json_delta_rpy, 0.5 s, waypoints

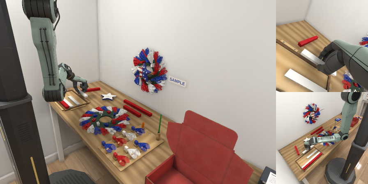R 403 294 878, 7 0 -100, 100 -6 7, 19, tips 20 37 148, 30 75 150, 8 74 150, -14 51 67. Camera -251 -872 1479, 70 59 -41, 66 -75 6

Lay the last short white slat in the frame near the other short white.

{"arm": {"position": {"x": -15.5, "y": -0.2, "z": -15.7}, "rotation": {"roll": 0.0, "pitch": 1.2, "yaw": -0.1}, "grip": 0.03, "thumb": {"thumb_x": 1.0, "thumb_y": 16.8, "thumb_z": -4.6}, "index": {"index_x": -1.1, "index_y": -7.9, "index_z": -2.3}, "middle": {"middle_x": -0.9, "middle_y": -8.0, "middle_z": -3.2}, "ring": {"ring_x": 0.0, "ring_y": -0.4, "ring_z": 0.2}}}
